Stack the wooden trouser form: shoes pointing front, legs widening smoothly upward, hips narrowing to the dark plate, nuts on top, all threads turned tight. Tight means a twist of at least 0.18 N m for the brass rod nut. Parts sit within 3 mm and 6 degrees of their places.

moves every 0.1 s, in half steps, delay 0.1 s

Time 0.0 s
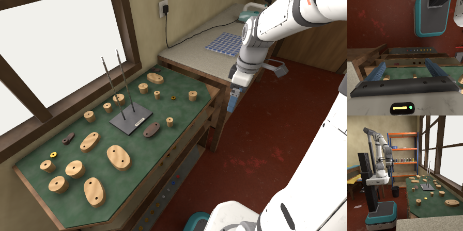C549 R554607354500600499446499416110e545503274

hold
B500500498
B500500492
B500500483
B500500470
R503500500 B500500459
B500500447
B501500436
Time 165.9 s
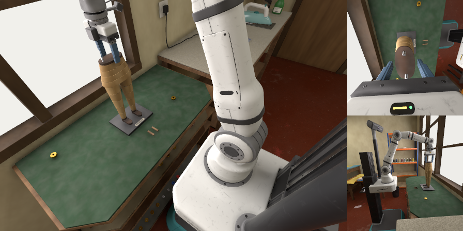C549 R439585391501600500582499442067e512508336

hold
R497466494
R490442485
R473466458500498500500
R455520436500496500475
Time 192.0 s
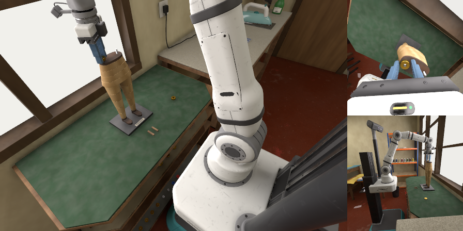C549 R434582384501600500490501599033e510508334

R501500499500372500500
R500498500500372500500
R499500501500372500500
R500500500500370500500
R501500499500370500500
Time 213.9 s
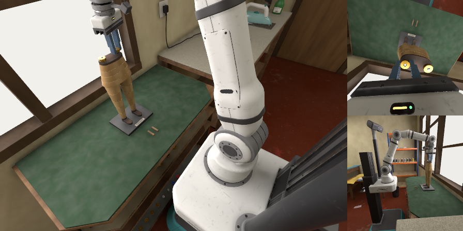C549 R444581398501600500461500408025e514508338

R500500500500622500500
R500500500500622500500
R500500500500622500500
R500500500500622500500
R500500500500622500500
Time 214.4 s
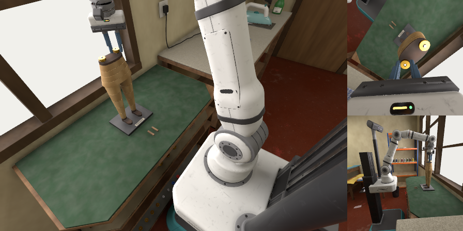C549 R444581398501600500401501489025e514508338

R500500500500624500500
R500500500500624500500
R500500500500622500500
R499500501501622501500
R499500501501622501500
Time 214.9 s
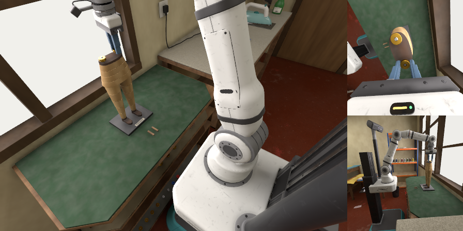C549 R444581398501600499442501581025e514508338

R499500501500624500500
R499500501500624500500
R499500501501598501500
R499500501501552501500
hold
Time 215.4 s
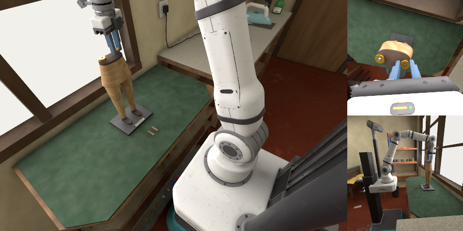C549 R444581398501600499538500593025e514508338

hold
hold
R499500501500500500510
R499500501500500500508
hold
hold
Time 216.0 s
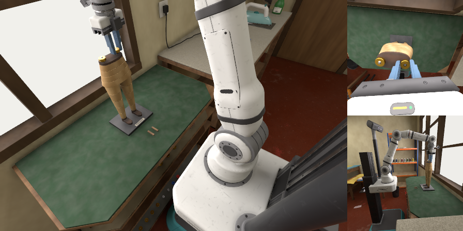C549 R444581398501600499545500590029e514508338

R501498499500472500500
R501500499500426500500
R500500500500388500500
R500500500500374500500
R500498500500370500500
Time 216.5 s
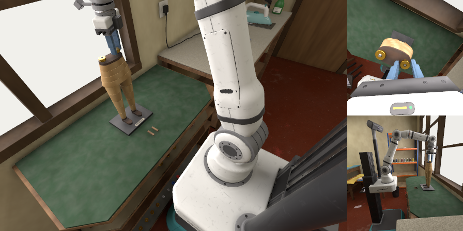C549 R444581398501600500503500600033e514508338

R500500500500370500500
R500500500500372500500
R500500500500372500500
R500498500500372500500
R500498500500370500500
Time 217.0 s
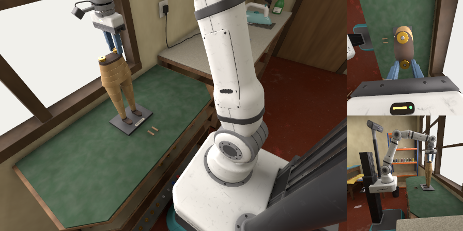C549 R444581398501600500412501548033e514508338

R500500500500370500500
R500500500500372500500
R501500499500372500500
R501498499500372500500
R500500500500370500500
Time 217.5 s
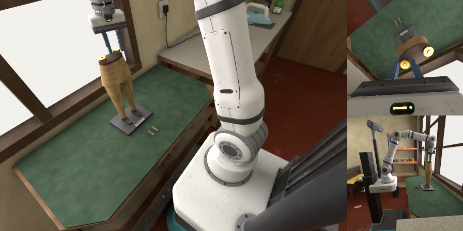C549 R444581398501600500418500442033e514508338

R500500500500370500500
R500500500500372500500
R500498500500372500500
R500498500500372500500
R501500501500370500500
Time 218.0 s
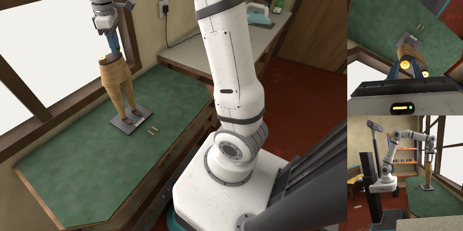C549 R444581398501600499515499401033e514508338

R500500500501370501500
R500500500501372501500
R501500499501372501500
R500500500501372499500
R500500500501370499500
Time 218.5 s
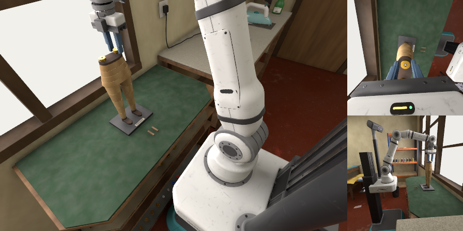C549 R444581398500600499595500470033e514508338

R500498500500370500500
R501500499500398500485
R501498501500446500500
R500500500
R500500500500498500500
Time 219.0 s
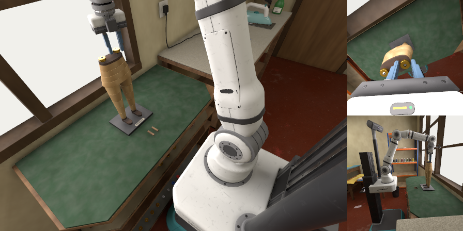C549 R444581398501600500583499556032e514508338

hold
hold
hold
hold
R500500500500550500500
R500500500500600500500
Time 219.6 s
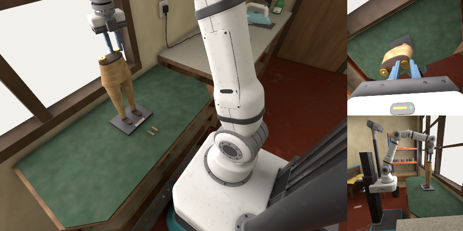C549 R444581398501600500583499556025e514508338

R500500500499626501500
R500500500500628500500
R499500499500628500500
R499500499500630500500
R499500499500630500500
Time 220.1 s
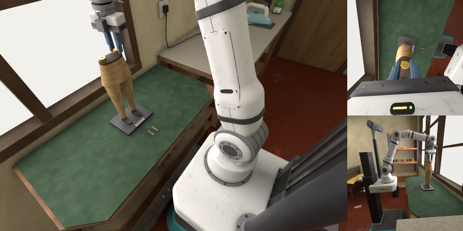C549 R444581398501600500589499454025e514508338

R499500499500630500500
R499500499500628500500
R499500499500628500500
R497500500500628500500
R497500500500628500500
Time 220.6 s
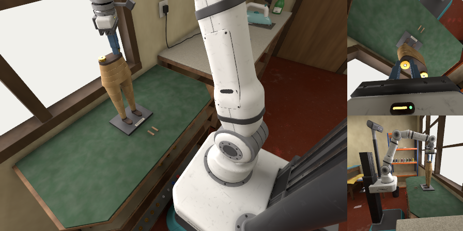C549 R444581398501600500498500400025e514508338

R497500500501630501500
R499500501501630501500
R499500501501630501500
R499500501499628501500
R499500501500628500500
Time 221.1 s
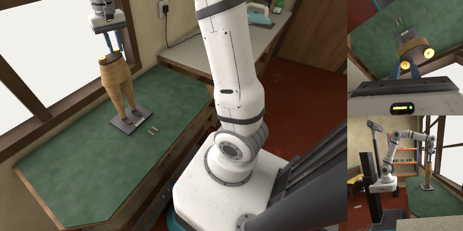C549 R444581398501600500409501458025e514508338

R499500501500628500500
R499500501500630500500
R499500501500630500500
R500500503500630500500
R501500501500628500500
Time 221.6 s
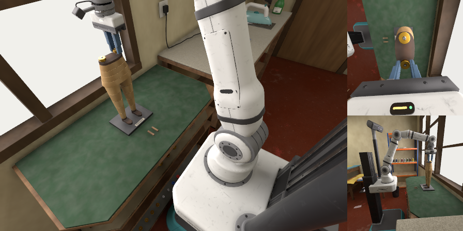C549 R444581398501600499422501562025e514508338

R501500501500628500500
R501500501500628500500
R501500501500630500500
R500500500500622500500
R500500500500580500500
